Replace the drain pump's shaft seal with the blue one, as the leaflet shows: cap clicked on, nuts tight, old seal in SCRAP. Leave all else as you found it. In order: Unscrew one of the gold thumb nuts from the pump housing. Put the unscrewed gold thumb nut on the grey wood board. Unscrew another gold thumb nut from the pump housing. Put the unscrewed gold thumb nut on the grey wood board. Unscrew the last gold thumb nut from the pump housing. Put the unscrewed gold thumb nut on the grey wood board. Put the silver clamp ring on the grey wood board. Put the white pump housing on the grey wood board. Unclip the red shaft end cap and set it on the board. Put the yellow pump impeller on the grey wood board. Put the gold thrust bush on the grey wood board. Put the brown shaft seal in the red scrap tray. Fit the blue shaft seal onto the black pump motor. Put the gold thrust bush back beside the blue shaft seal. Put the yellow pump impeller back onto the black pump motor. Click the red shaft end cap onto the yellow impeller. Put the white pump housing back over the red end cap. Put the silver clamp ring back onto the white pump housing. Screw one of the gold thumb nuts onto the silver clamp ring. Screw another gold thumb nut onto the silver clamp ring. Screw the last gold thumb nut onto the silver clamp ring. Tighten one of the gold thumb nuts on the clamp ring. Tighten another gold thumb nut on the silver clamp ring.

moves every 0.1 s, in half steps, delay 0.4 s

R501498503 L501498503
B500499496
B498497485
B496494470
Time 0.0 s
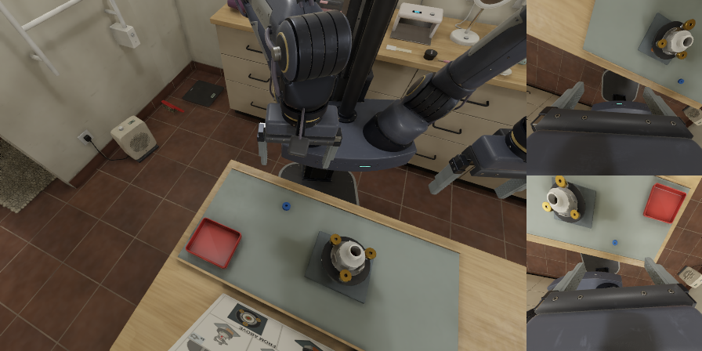C558 R513595325500600500400500508110e493539401 L593598309500600500400500508110e636539375

B495492456
B494489445
B493488436
B491486427
B491486424
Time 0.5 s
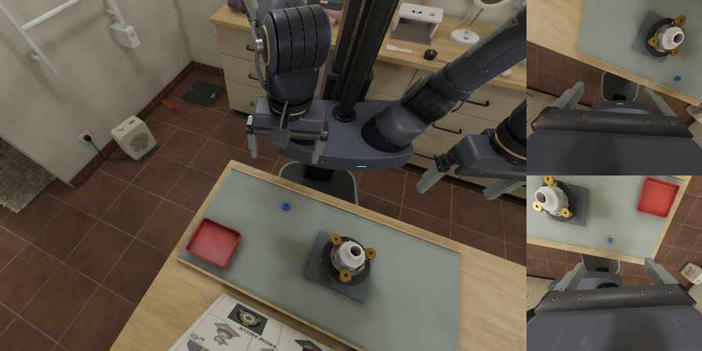C558 R504595332500600500401500516110e490539409 L582598310500600500401500516110e630539371

B491486425
B492487431
B492487436
B494490448
B495492460
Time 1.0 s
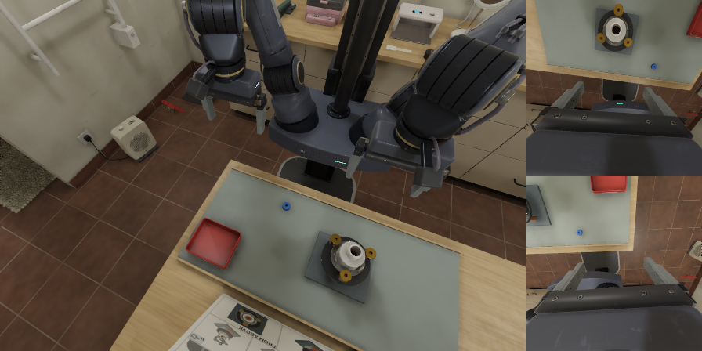C558 R478595358500600500409500541110e484539435 L548598316500600500409500541110e610539364

B497495474
B499498488
L503500499
hold
hold
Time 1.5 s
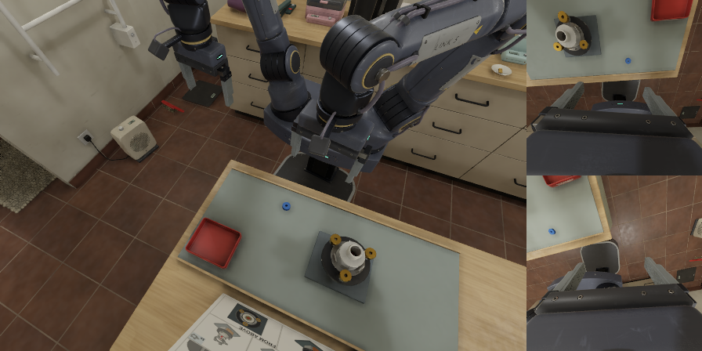C558 R464595379500600500417500556110e483539455 L525598326500600500417500556110e595539362

hold
hold
hold
R488498512 L514500488500502500500
R471498525 L529504471500506500500
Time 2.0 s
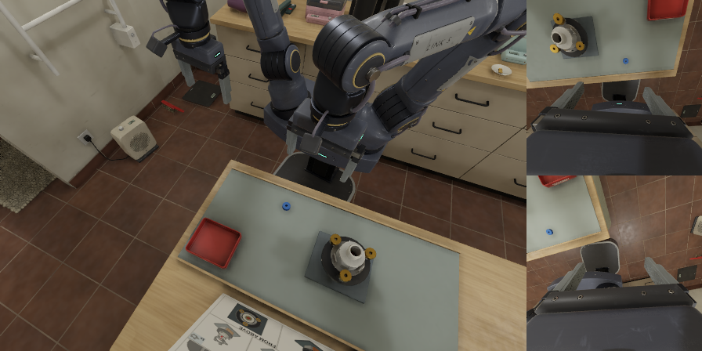C558 R464595379500600500418500557110e483539455 L525598326500600500417500556110e595539361

R452498542 L546506448500510500500
R437500556 L560508433500514500500
R429500562 L567510426499516502500
R432498557 L565510429499514502500
R443498550 L555508437498512499500
R455498541 L544506452498510499500
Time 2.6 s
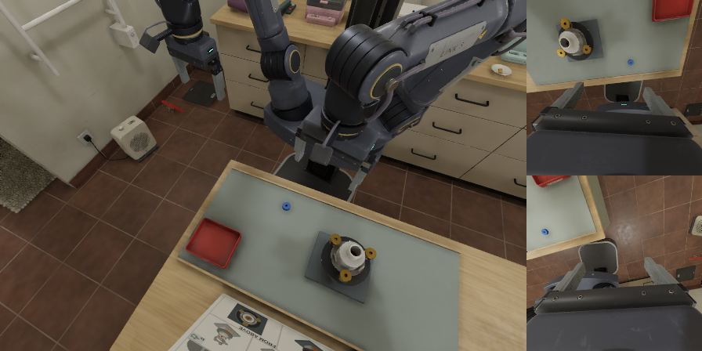C558 R456595385500600500418500557110e485539459 L532599318500600500421500561110e598539360

R470498527 L530504469500506500500
R483498518 L520502482
R493498508 L509500493498502499500
L503500499
R502500501 L502498501500500500500
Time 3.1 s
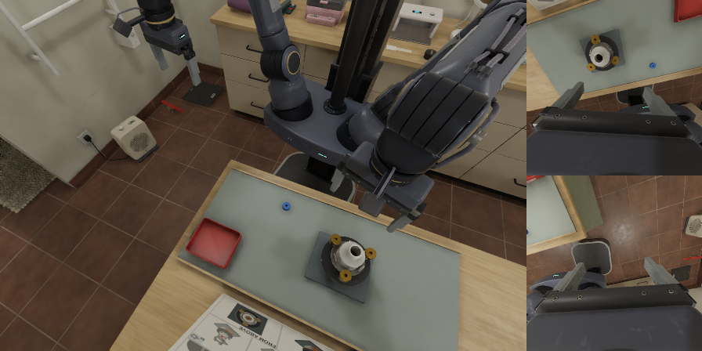C558 R441595398501600500418501557110e487539462 L546602301500600500428500570110e601541357

hold
hold
L501500503
hold
hold
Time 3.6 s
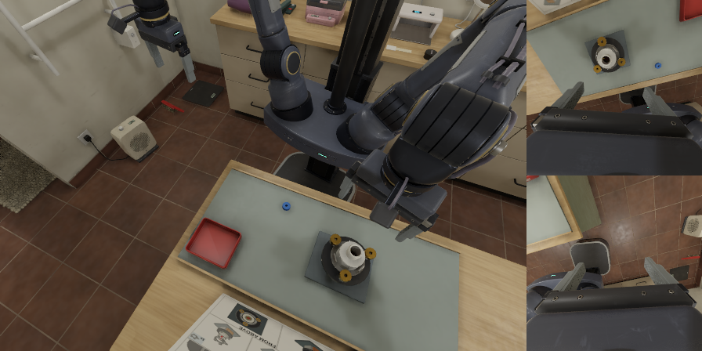C558 R439595400500600500418500557110e487539462 L548602299500600500429500570110e601541357

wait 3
R502498504 L502498504
hold
hold
L502498501
R502498501
L503500499500502500460
L512506491500516500460
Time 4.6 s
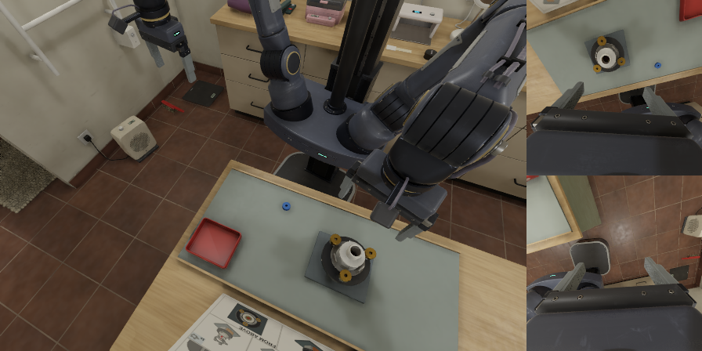C558 R439595400500600500418500557110e487539462 L548602300500600500429500570110e601541357

L525516482500532500460
L533534475500548500500
L535548472500560500460
L530558476500564500460
L523564481500566500463
L516566489497566501500
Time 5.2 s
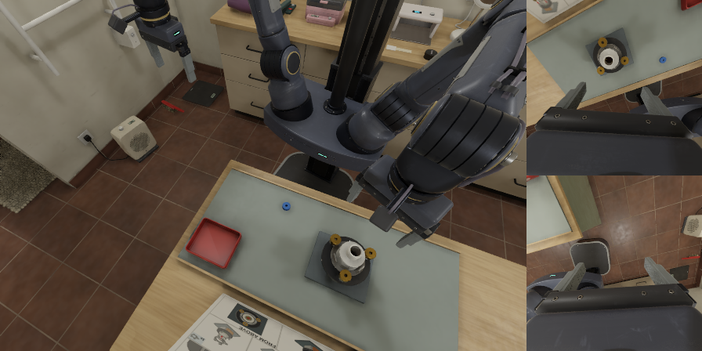C558 R439595400500600500418500557110e487539462 L552606296500600500446500584087e602541356

L512568491497566501500
L509562496500560500500
L505554499500552500500
L502538501499538502500
L502522501499522502500
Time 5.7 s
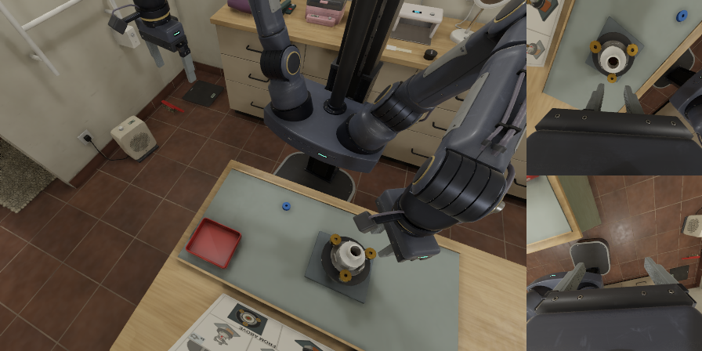C558 R439595400500600500418500557110e487539462 L557623291500600500502500600036e603544351

L502510501500510500500
hold
hold
hold
L501514503
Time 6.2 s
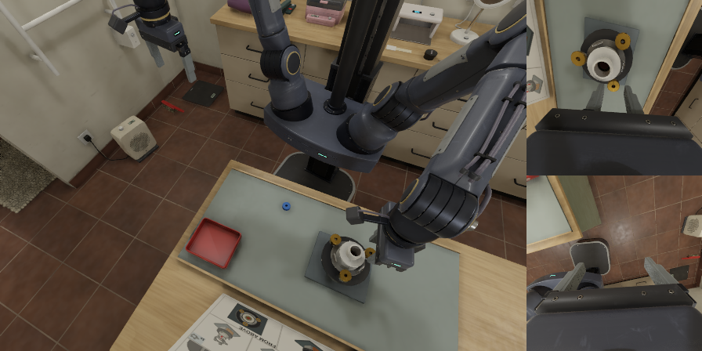C558 R439595400500600500418500557110e487539462 L558632291500600500532500595036e603545348

L500528500
L502528501
L502516501
hold
hold
L501500503500500500474
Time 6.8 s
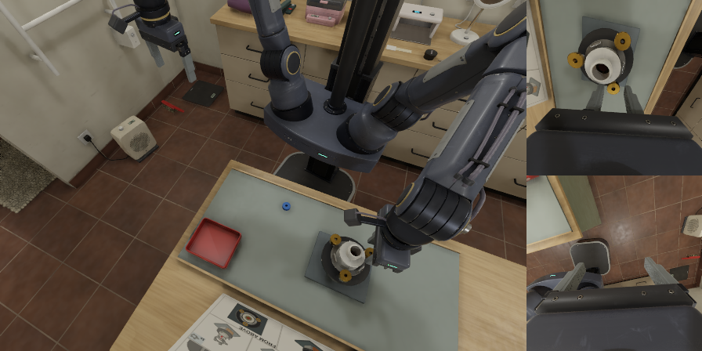C558 R439595400500600500418500557110e487539462 L558636290500600500532500595036e602546347

hold
hold
hold
L502498501
hold
hold
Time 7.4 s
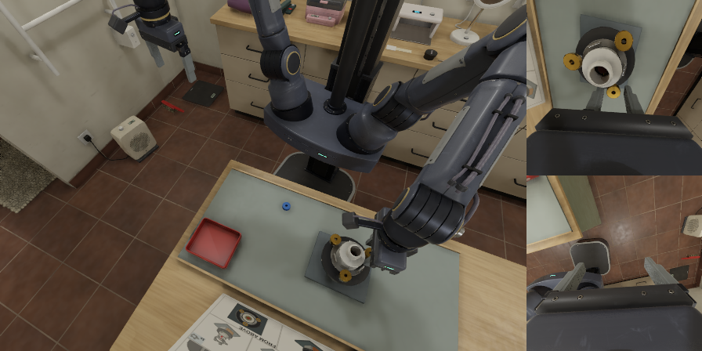C558 R439595400500600500418500557110e487539462 L558638291500600500532500595029e602546346

hold
L501498503500466500500
L501498503500434500500
L501498503500418500500
L502498504500418500500
L502498504500416500500
L502498504500424500500
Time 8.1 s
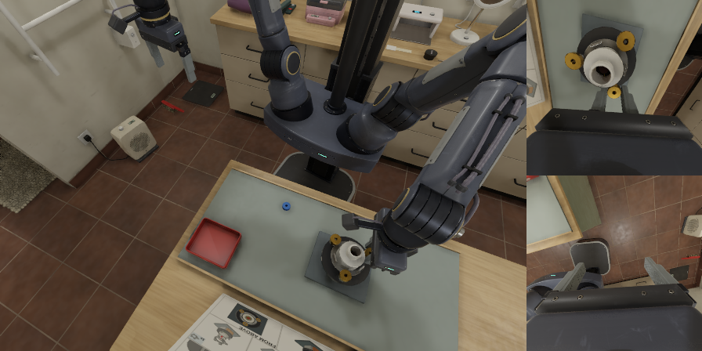C558 R439595400500600500418500557110e487539462 L558638290500600500516500599024e601546347

L502498504500450500500
hold
hold
L502498504500500500500
hold
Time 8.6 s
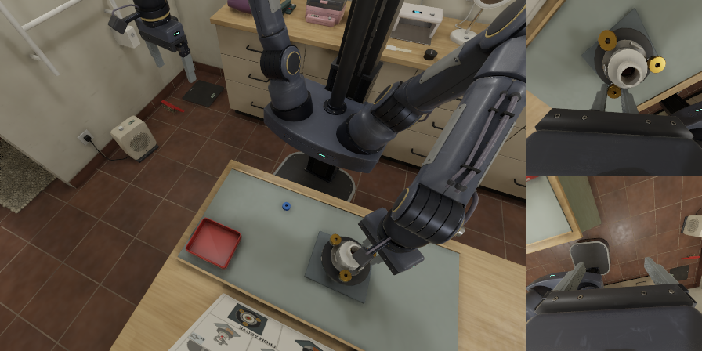C558 R439595400500600500418500557110e487539462 L558638290500600500448500586024e598545348

L501498503
hold
hold
hold
L501498503500500500500
hold
hold
hold
L501498503500502500510
L501498503500500500505
L501498503500500500500
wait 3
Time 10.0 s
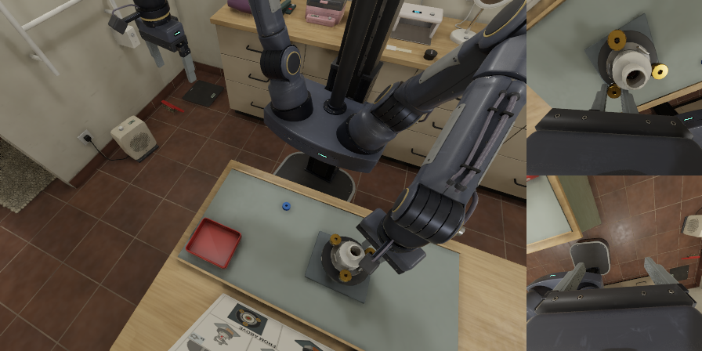C558 R439595400500600500418500557110e487539462 L558638290500600500445500583024e598545348

hold
L502500501500530500500
L502498501500572500500
L495498504500576500500
L486496508500550500500
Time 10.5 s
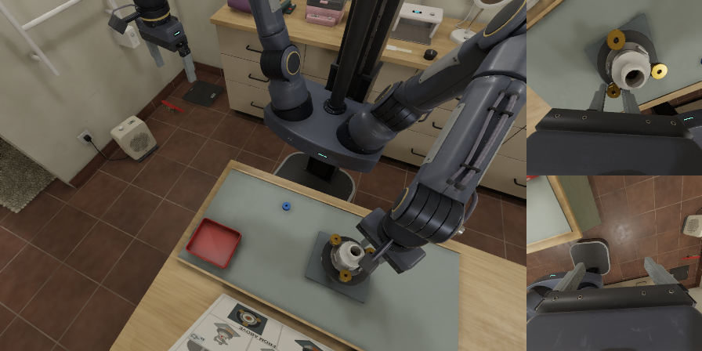C558 R439595400500600500418500557110e487539462 L557638290500600500445500583029e598545348

L503496511500522500500
L537496512
L548496505500500500500
L531498495
L493500484
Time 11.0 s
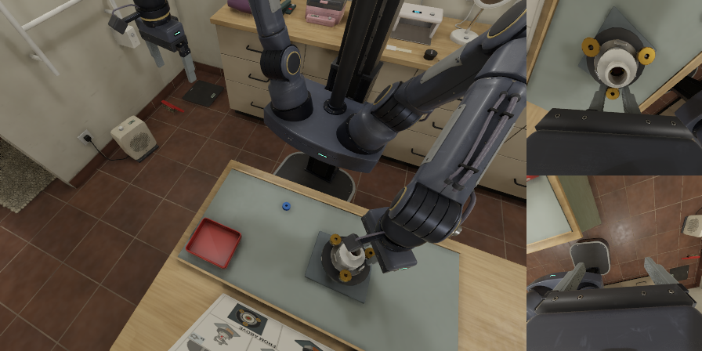C558 R439595400500600500418500557110e487539462 L556638291500600500488500599030e600546348

L455500485
L451498501
L471498511
L512500519
L548498517
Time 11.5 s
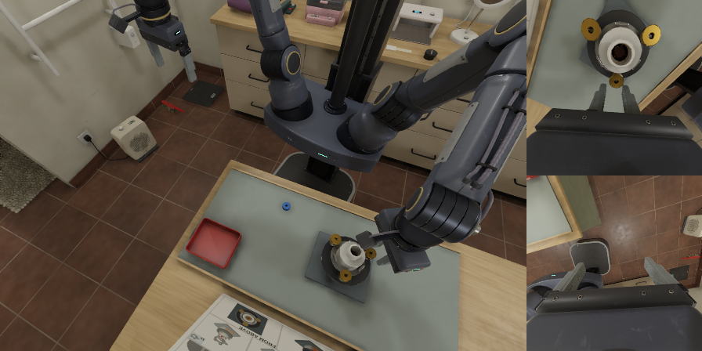C558 R439595400500600500418500557110e487539462 L561638290500600501490499599030e600546347

L554498506
R502498504 L531498495
L490498485
L455500485
L452500499
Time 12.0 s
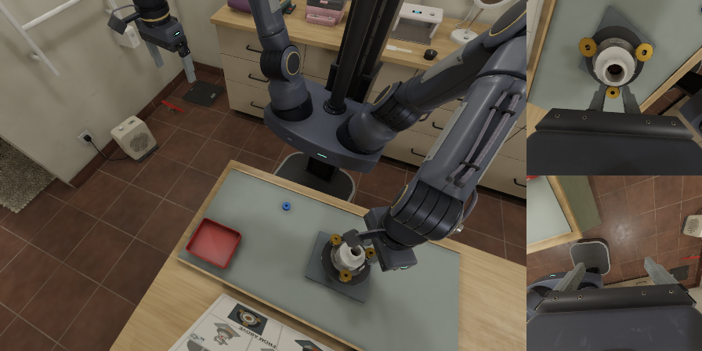C558 R439595400500600500418500557110e487539462 L562637292500600500490500599029e603545350

L471500511
L510498518
L548496517
L554498506
L532500493
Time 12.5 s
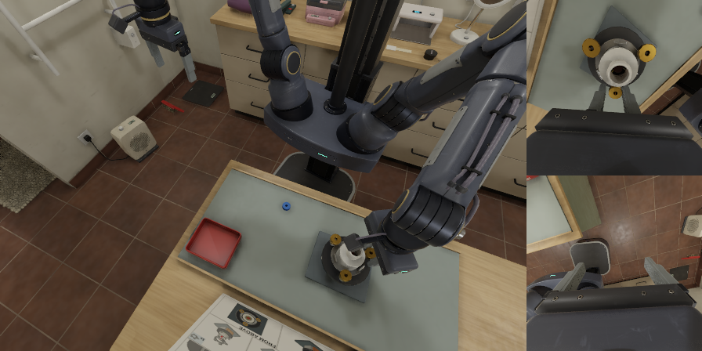C558 R439595400500600500418500557110e487539462 L555638290500600500490500599029e599546346

L491500483
L454498487
L451498501
L471498511
L512498519
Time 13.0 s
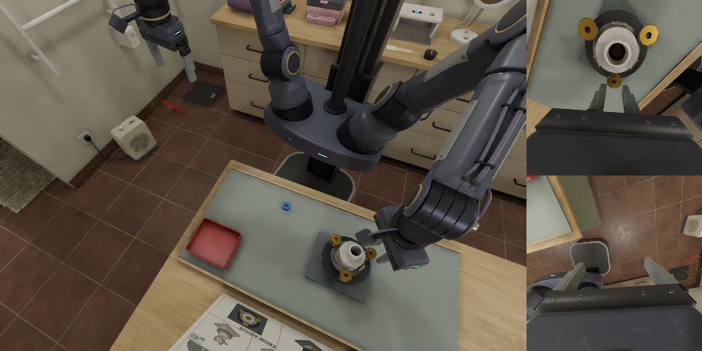C558 R439595400500600500418500557110e487539462 L563637290500600500489500599029e602545348

L549498515
L554498506
L531498495
L490500485
L454500484
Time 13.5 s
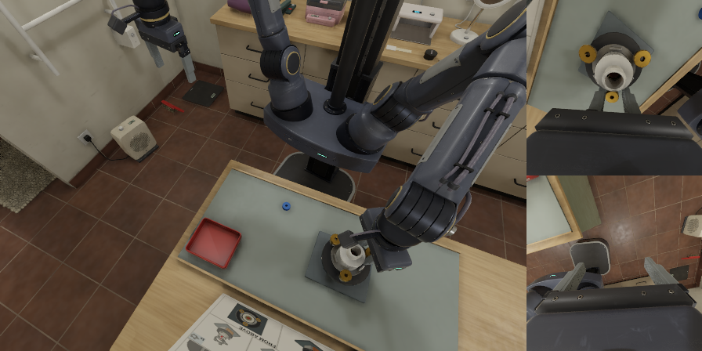C558 R439595400500600500418500557110e487539462 L559637291500600499490501599029e602545349

L452500499
L469498510
L510498518
L548496517
L554498506
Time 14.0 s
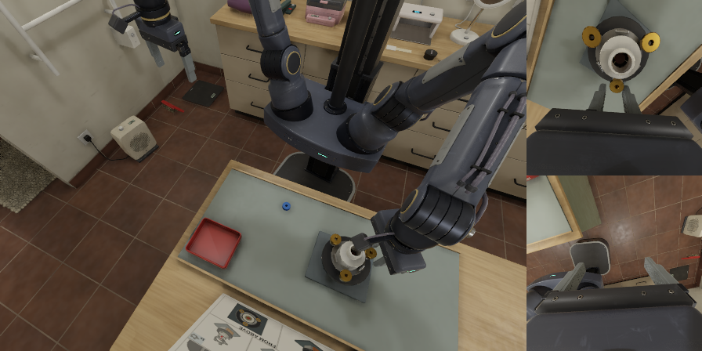C558 R439595400500600500418500557110e487539462 L557638290500600501490499599029e599546346

L534498494
L491500483
L454500487
L451500501
L470498508
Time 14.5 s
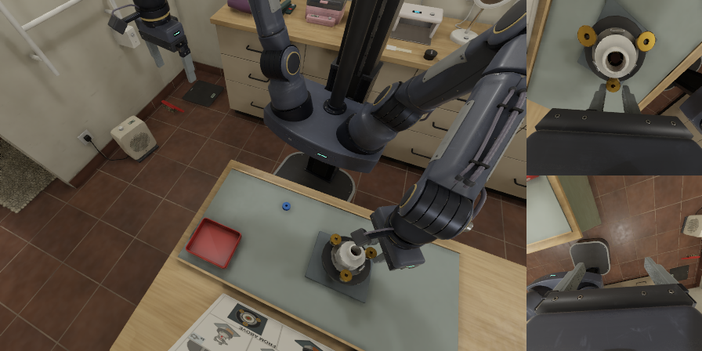C558 R439595400500600500418500557110e487539462 L563637291500600500490500599029e603545349

L511498516
L548496517
L553498505
L530500492
L491500483
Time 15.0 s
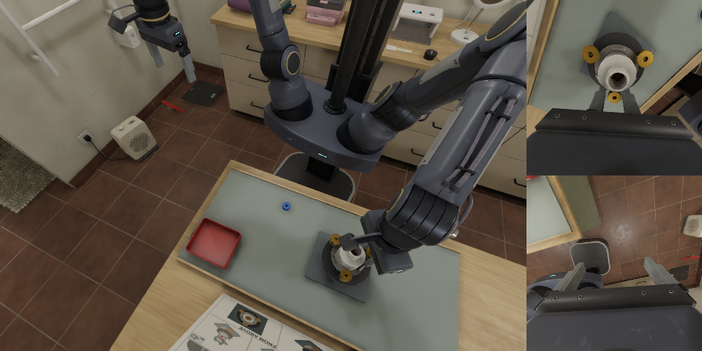C558 R439595400500600500418500557110e487539462 L555638291500600500490500599029e600546347

L454500487
L449498500
L472498509
L511498516
L548498517
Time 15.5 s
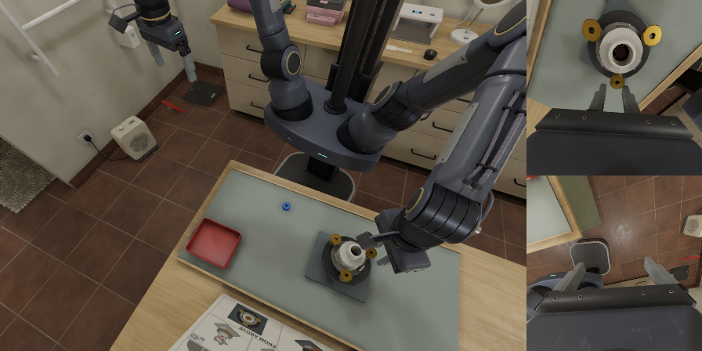C558 R439595400500600500418500557110e487539462 L559638290500600501490499599030e600546347

L553498505
L532498493
L491498483
L454500487
L449500500
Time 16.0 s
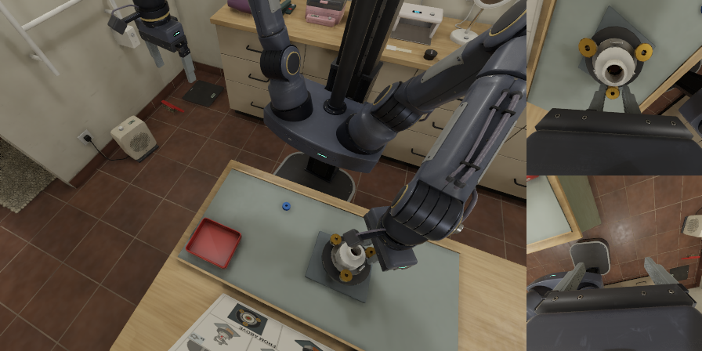C558 R439595400500600500418500557110e487539462 L562637292500600500489500599029e603545349

L469500510
L511500516
L548498517
L553498505
L529498494
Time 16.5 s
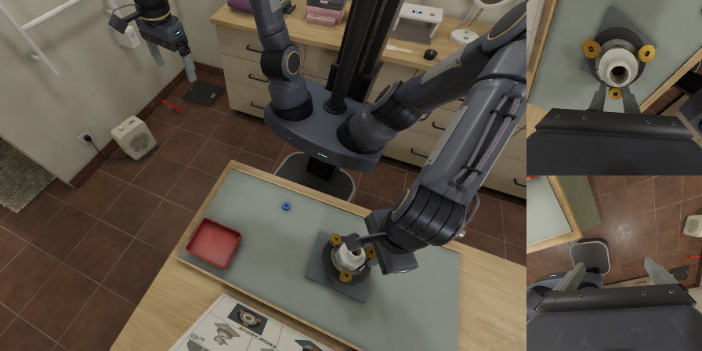C558 R439595400500600500418500557110e487539462 L555638290500600500490500599029e599546346

L490498485
L455500485
L452500499
L469500510
L511498516
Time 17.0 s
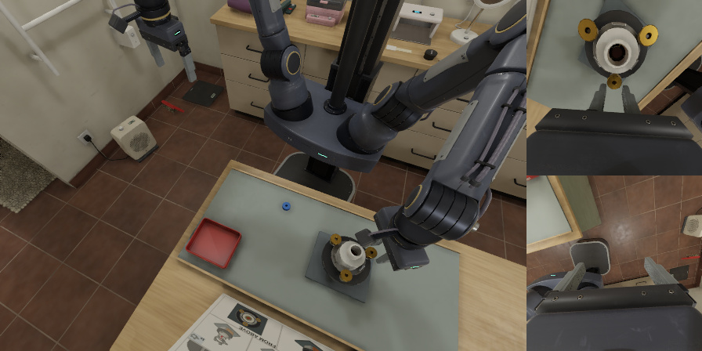C558 R439595400500600500418500557110e487539462 L563637290500600500489500599029e602545348

L548496517
L551498512
L528500507
hold
hold
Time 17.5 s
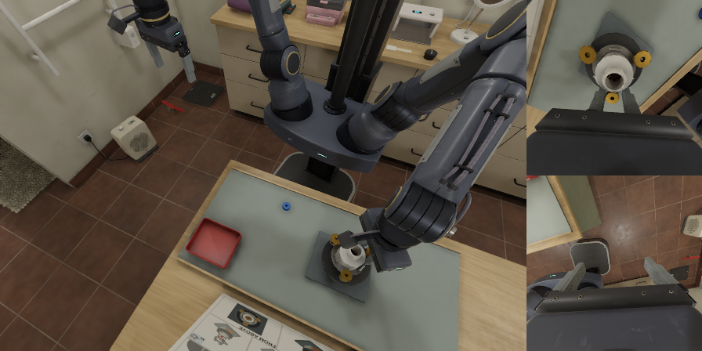C558 R439595400500600500418500557110e487539462 L557637291500600500489500599029e602545349

hold
L502498492
L498498483
L475498483
L449500491
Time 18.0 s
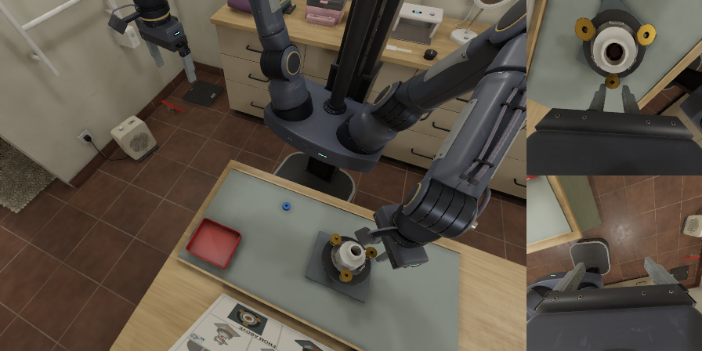C558 R439595400500600500418500557110e487539462 L563638292500600500489500599029e603544350

L454500503
L487500513
L528498519
L553496513
L544498500
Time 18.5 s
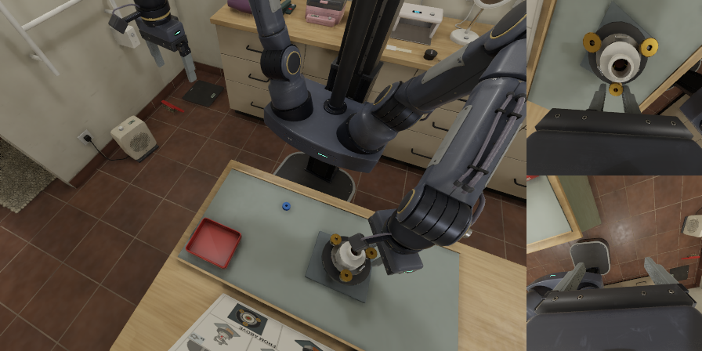C558 R439595400500600500418500557110e487539462 L556638290500600501490499599029e599546346

L514500488
L475500483
L451500490500502500500
L466498499497516501500
L499498506497528501500
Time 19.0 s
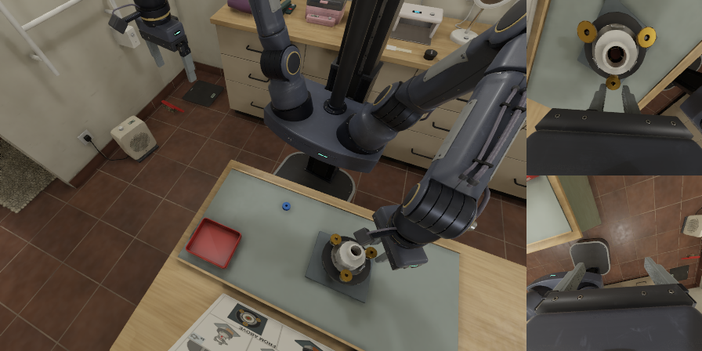C558 R439595400500600500418500557110e487539462 L563637291500600500489500599029e603545349

L514498508499522502500
L507498504500508500500
hold
L499500502500500500486
hold
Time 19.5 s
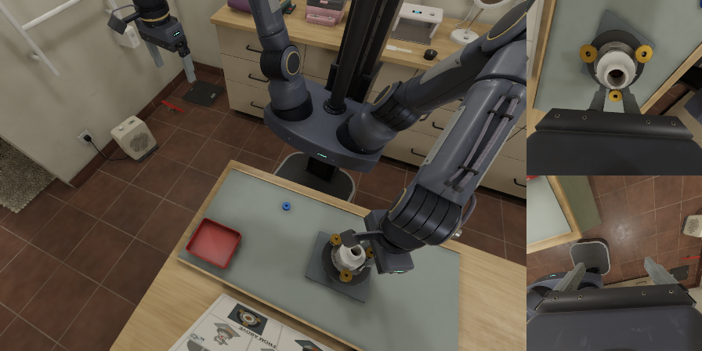C558 R439595400500600500418500557110e487539462 L557637290500600500502500600029e601546347

hold
hold
L502498501
hold
hold
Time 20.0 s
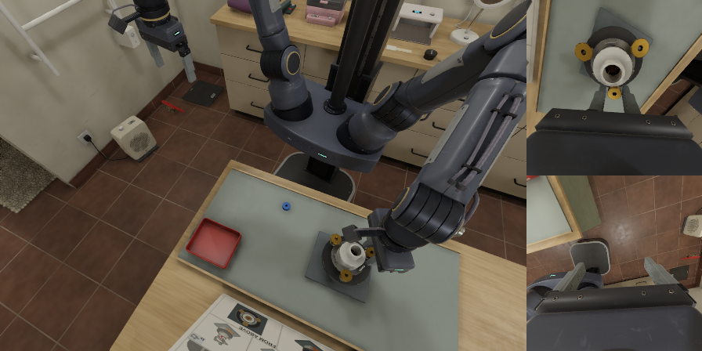C558 R439595400500600500418500557110e487539462 L557638290500600500504500600023e601546347

L502498501500500500504
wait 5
L502498501500466500500
L502496501500432500500
L502496501498420499500
L501496503498426499500
L501496503500452500500
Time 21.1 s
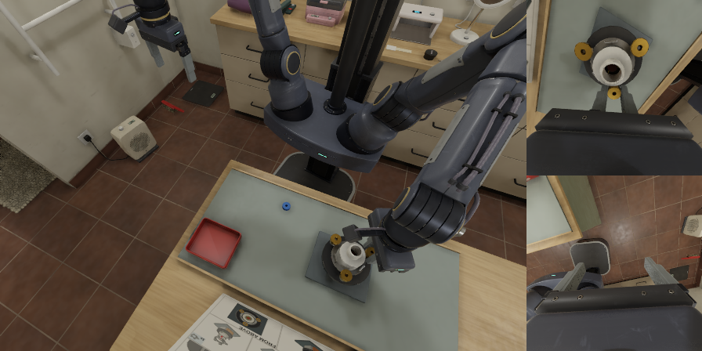C558 R439595400500600500418500557110e487539462 L558637290500600500495500600022e600546347

hold
hold
L502498501500500500500
L502496501
L502482501
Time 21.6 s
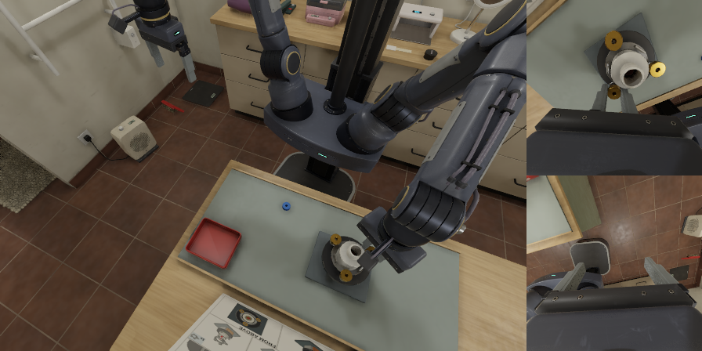C558 R439595400500600500418500557110e487539462 L558637290500600500447500585022e599545349

L502466504500498500500
L510462518500490500500
L524470535500480500500
L542492555500470500500
L551518567500464500500
L548550565500460500500
